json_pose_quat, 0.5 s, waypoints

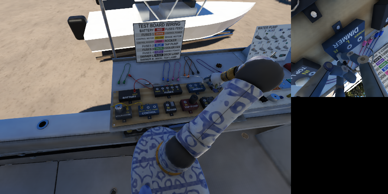R 481 -355 62, 47 28 -84, 72 43 54, 21, tips 0 28 101, 13 5 144, -10 8 143. Base. Head -8 55. Camera 10 142 649, 57 -8 -82, -14 -99 0
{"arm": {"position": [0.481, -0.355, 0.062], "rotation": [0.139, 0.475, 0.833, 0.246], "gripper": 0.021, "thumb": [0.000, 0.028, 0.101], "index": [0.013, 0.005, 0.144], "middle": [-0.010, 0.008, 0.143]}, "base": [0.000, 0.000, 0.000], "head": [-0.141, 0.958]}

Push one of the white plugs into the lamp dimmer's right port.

{"arm": {"position": [0.482, -0.355, 0.052], "rotation": [0.136, 0.476, 0.834, 0.243], "gripper": 0.018, "thumb": [0.000, 0.028, 0.102], "index": [0.021, 0.010, 0.143], "middle": [-0.018, 0.014, 0.142]}, "head": [-0.141, 0.955]}
